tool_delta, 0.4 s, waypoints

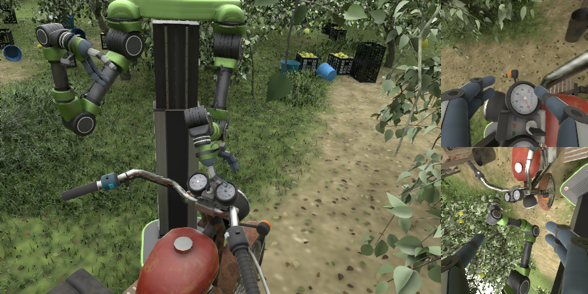R -372 343 1090, 73 67 -9, -50 62 60, 102, tips 0 -60 145, 12 59 147, -12 59 147. L 69 646 956, 69 73 -3, -40 35 -85, 64, tips 0 41 145, 12 -40 146, -12 -40 146. Camera 1818, 3 49 87, 100 -6 0

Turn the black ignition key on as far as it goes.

R556529524511498557501t500500500i500500500m500500500 L432555433522497476501t500501500i500500500m500500500
